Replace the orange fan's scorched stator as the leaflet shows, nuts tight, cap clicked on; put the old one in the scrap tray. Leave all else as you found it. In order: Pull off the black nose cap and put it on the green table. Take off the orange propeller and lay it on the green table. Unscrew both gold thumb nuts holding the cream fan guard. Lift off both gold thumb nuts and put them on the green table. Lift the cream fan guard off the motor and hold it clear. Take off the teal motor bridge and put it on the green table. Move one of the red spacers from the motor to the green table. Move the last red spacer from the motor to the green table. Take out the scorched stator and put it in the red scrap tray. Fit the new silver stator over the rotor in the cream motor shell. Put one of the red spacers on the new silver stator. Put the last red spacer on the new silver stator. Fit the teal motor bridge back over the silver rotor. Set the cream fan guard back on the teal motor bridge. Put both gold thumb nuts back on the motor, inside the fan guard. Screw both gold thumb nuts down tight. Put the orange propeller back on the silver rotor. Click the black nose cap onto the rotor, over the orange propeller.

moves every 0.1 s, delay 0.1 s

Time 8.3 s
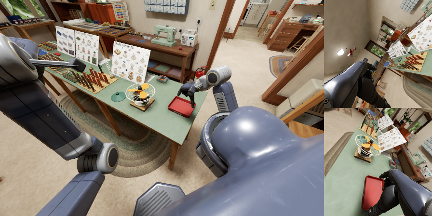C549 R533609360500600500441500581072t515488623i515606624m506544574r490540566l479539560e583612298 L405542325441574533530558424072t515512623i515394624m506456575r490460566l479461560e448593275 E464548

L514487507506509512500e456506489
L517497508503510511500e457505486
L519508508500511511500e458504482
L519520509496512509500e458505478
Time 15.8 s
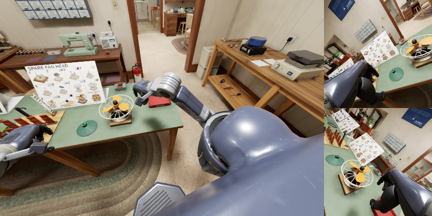C548 R472596350477595521431469565029t515516624i515577625m506544574r490540566l478539560e559609321 L396597293487595528542531415029t515484624i515423625m506457574r490460566l478461559e384600200 E464548

B530546432
B528543437
B525539442
B523535447
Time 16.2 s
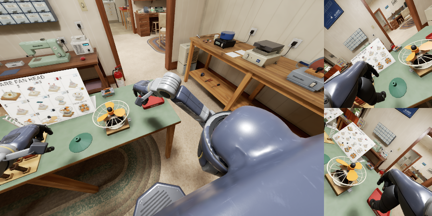C548 R472596350477595521431469565029t515516624i515577625m506544574r490540566l478539560e558609323 L395596293486595528542531415029t515484624i515423625m506457574r490460566l478461559e387601197 E464548

B519531456
B516526464
B512520472
B507513480
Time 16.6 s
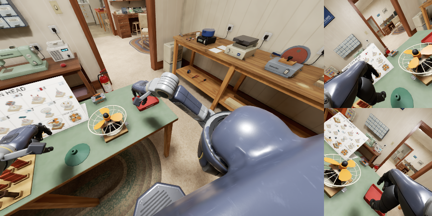C548 R470597349478595521431469565029t515516624i515577625m506544574r490540566l478539560e556609323 L394597293487595528542531415029t515484624i515423625m506457574r490460566l478461559e385601198 E464548

L501500500 B503507488
hold
hold
B500500500
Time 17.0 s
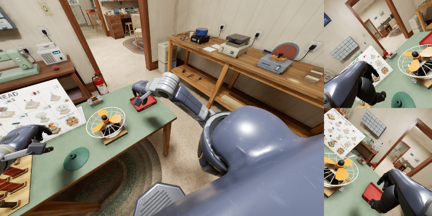C548 R470596349477595521431469565029t515516624i515577625m506544574r490540566l478539560e556609324 L394596293486595528542531415029t515484624i515423625m506457574r490460566l478461559e386601196 E464548

E512499
E538497
E572494
E598491
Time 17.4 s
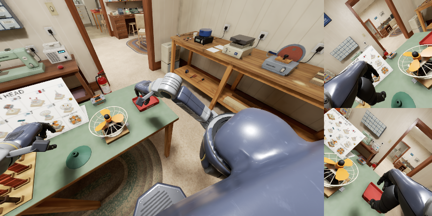C548 R473596350478595522433469567029t515516624i515577625m506544574r490540566l478539560e558609322 L395596296487595528540531414029t515484624i515423625m506457574r490460566l478461559e385601199 E465548

E609490
E600491
E573494
hold
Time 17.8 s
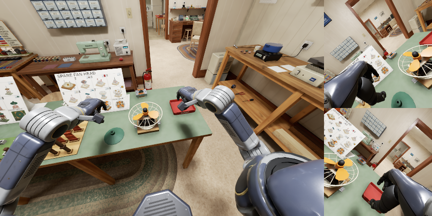C546 R524597351488595529465469588029t515516624i515577625m506544574r490540566l478539560e590610291 L430597332499595531502531405029t515484624i515423625m506457574r490460566l478461559e382602247 E489546

hold
hold
hold
hold
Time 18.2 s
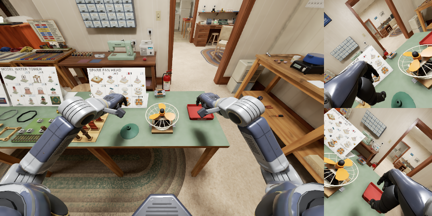C545 R547598344494595531483469593029t515516624i515577625m506544574r490540566l478539560e601610273 L452598343505595531484531406029t515484624i515423625m506457574r490460566l478461559e388602269 E500545

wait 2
R491504509495501505500 L507504509495499494500
R483506517490503511500 L515507517490497489500
R480508522488503513500 L518509521488496487500
R481508521489503513500 L517509521489496487500
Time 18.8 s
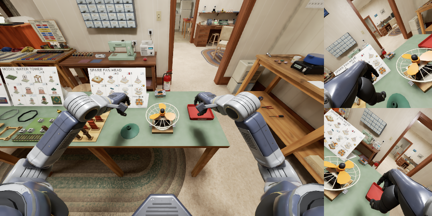C545 R543599347487596524487475596029t515516624i515577625m506544574r490540566l478539560e599609277 L456599347513596524488525404029t515484624i515423625m506457574r490460566l478461559e391602275 E500545

R481507519489504513500 L517508519489497487500
R481507519489504513500 L517508518489497487500
R481508519489503513500 L517508519489496487500
R482508518490503512500 L516509518490497487500
